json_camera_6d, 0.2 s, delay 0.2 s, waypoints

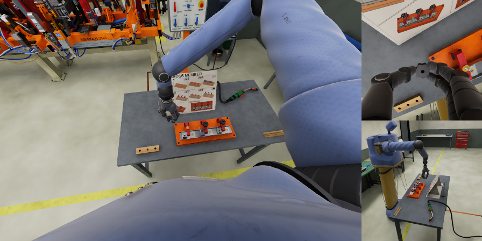R -77 -19 866, 0 52 85, 92 34 -21, 24, tips 0 -24 176, 15 22 178, -15 23 178. Base. Head -8 58. Camera 844, 0 -52 -85
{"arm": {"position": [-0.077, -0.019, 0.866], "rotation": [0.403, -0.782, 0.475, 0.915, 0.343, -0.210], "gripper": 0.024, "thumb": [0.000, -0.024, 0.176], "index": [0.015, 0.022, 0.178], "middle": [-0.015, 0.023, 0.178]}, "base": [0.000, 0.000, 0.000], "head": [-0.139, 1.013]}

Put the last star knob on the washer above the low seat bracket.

{"arm": {"position": [-0.033, -0.007, 0.849], "rotation": [-0.210, -0.832, 0.513, 0.978, -0.179, 0.111], "gripper": 0.009, "thumb": [0.000, -0.004, 0.168], "index": [0.015, 0.005, 0.172], "middle": [-0.015, 0.007, 0.172]}, "base": [0.000, 0.000, 0.001], "head": [-0.124, 1.008]}
